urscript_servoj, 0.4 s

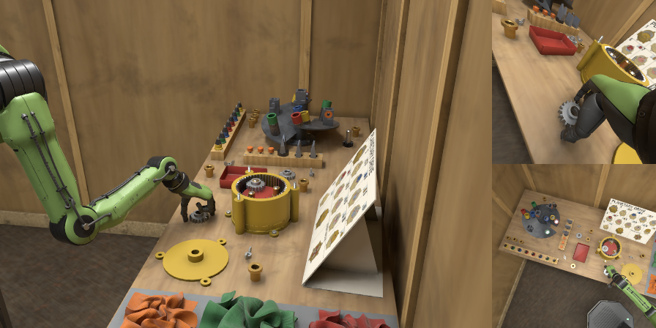R joints -1 16 104 -69 33, 482 -273 14, 3 6 -100, 89 -45 -1, 47, tips 15 4 124, 15 89 126, 6 44 74, -10 41 66. Torso joints 739. Base. Camera -360 -1190 782, 68 59 -44, 64 -77 -2
servoj([-0.0149, 0.2742, 1.8135, -1.2094, 0.5827])
rq_move(130)
set_thumb([0.015, 0.004, 0.124])
set_index([0.015, 0.089, 0.126])
set_middle([0.006, 0.044, 0.074])
set_ring([-0.010, 0.041, 0.066])
set_torso([0.739])
set_base([0.000, 0.000, 0.0000])

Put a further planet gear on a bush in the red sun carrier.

servoj([-0.0168, 0.2743, 1.8079, -1.1985, 0.5827])
rq_move(158)
set_thumb([0.015, 0.011, 0.124])
set_index([0.015, 0.082, 0.125])
set_base([0.000, 0.000, 0.0004])
